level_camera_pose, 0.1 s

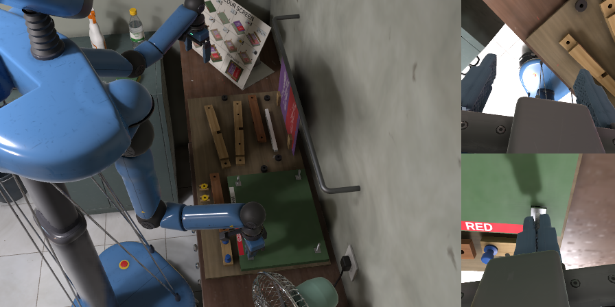R 63 1476 795, 0 100 0, 38 0 -93, 6. L -132 1298 1577, 0 100 0, 71 0 -71, 94. Base. Camera 1547, 0 77 63, 100 0 0
R516869449500600500538500407006 L467824644500600500571500429094 B500500500

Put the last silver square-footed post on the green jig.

R516870449500600500537500407000
